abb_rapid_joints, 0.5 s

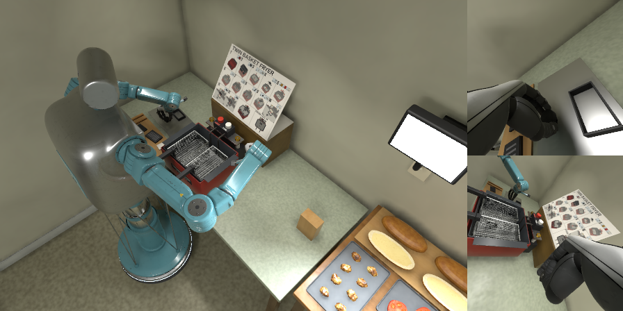R joints 66 91 -56 103 115 -67 -41, 403 -420 1131, 0 0 -100, 64 77 0, 0, tips 21 44 81, 17 48 124, 6 44 75. L joints 49 33 -72 82 38 -111 153, 426 301 841, 0 0 -100, 29 -96 0, 25, tips 16 -27 124, 21 -67 125, 4 -68 125. Torso joints 394. Base. Camera -144 -946 2139, 41 47 -78, 75 -66 -1
T_ROB_R: MoveAbsJ [66.1,90.6,-56.4,103.2,114.9,-66.5,-40.9], vmax, fine, tool0;
T_ROB_R: g_MoveTo 0.0;
T_ROB_R: Set_thumb [20.7,44.0,80.7];
T_ROB_R: Set_index [17.3,47.7,124.5];
T_ROB_R: Set_middle [5.9,43.9,74.7];
T_ROB_L: MoveAbsJ [49.3,32.5,-71.7,82.4,38.0,-111.0,153.0], vmax, fine, tool0;
T_ROB_L: g_MoveTo 25.2;
T_ROB_L: Set_thumb [16.0,-27.5,124.0];
T_ROB_L: Set_index [21.2,-67.2,124.8];
T_ROB_L: Set_middle [4.2,-68.3,124.5];
Set_torso [394.2];
Set_base [0.0,0.0,0.0];

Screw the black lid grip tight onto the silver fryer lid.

T_ROB_R: MoveAbsJ [66.1,90.6,-56.5,103.2,114.8,-66.4,-40.9], vmax, fine, tool0;
T_ROB_R: Set_thumb [20.6,43.9,80.6];
T_ROB_R: Set_index [17.3,48.5,124.7];
T_ROB_R: Set_middle [6.0,43.9,74.6];
T_ROB_L: MoveAbsJ [52.6,51.2,-90.0,107.2,18.2,-81.6,115.4], vmax, fine, tool0;
T_ROB_L: g_MoveTo 9.5;
T_ROB_L: Set_thumb [16.7,-50.7,116.2];
T_ROB_L: Set_index [20.5,-52.6,120.2];
T_ROB_L: Set_middle [4.5,-59.8,121.2];
Set_base [0.0,0.3,0.0];
